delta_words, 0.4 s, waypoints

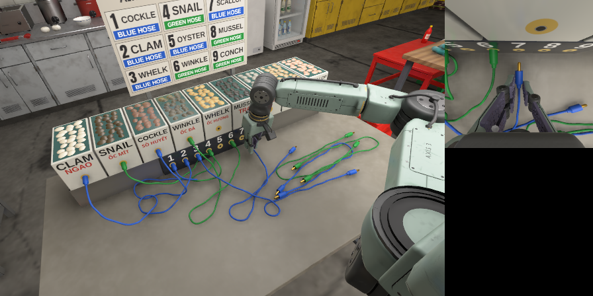R 72 559 633, -10 98 18, 88 0 47, 14. Base. Camera 608, -4 67 75, 100 6 0

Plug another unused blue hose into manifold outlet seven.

R left 1 down 1 away 2 tipaway 0 close 14 B500500500
